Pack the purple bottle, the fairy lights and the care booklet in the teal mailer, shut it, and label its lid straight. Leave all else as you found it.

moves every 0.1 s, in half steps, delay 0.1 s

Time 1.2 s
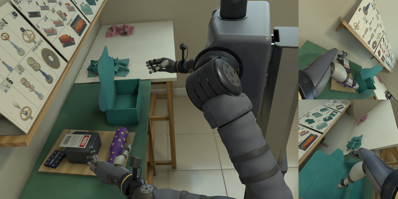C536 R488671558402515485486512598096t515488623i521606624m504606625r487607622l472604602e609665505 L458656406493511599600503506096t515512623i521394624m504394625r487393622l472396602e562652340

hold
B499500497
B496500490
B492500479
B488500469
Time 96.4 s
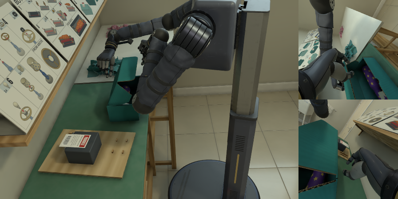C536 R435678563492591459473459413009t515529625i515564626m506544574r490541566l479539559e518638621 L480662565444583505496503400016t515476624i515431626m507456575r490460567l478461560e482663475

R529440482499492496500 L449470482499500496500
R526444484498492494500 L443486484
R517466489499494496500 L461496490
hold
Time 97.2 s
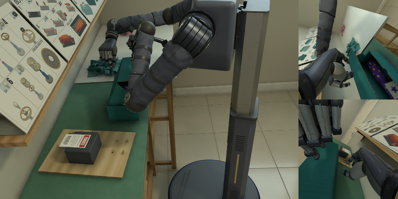C536 R441664559499591459477459412009t515529625i515564626m506544574r490541566l479539559e519633626 L468655561447585504496503400016t515476624i515431626m507456575r490460567l478461560e476659472

hold
R500498497 L503500500
hold
hold
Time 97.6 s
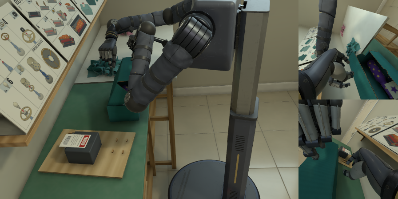C536 R441664559499591458477459412009t515529625i515564626m506544574r490541566l479539559e519633626 L469655561447585504496503400016t515476624i515431626m507456575r490460567l478461560e476659472

hold
R510506500 L493514501500498500500
R519510498 L487528500
R522512498500498500500 L490534500
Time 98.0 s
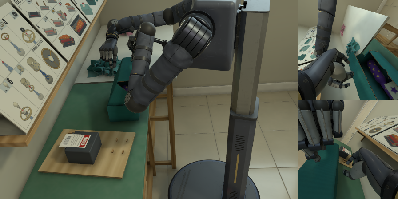C536 R443665559499591459477459412009t515529625i515564626m506544574r490541566l479539559e519633626 L468657561447585504497503400016t515476624i515431626m507456575r490460567l478461560e476659472

R522512498 L496532501500498500500
R520512499 L502538499
R517510499 L506544498500500500500
R517510499 L507550499
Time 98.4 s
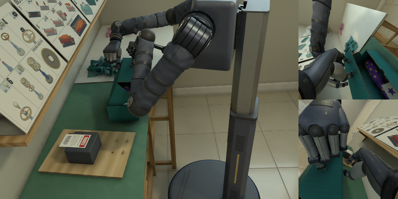C536 R447667558499591458478459411009t515529625i515564626m506544574r490541566l479539559e523634628 L467665562447585503498502400016t515475624i515431626m507456575r490460567l478461560e479661468

R520512499 L507550499
R521516501 L504548499
R521518501 L502546499
R520520499t501499500 L500542500t499501500
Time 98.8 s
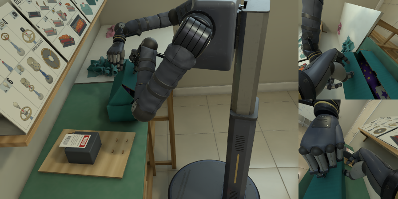C536 R451670558499591459478459411009t514530624i515564626m506544574r490541566l479539559e526636629 L469675561447585503498502400016t516475624i515431626m507456575r490460567l478461560e483664464

R520520499 L497540500
R520522499 L500538500
R520526499t502498500 L502538499i500499500
R519528498 L504536499t498501500
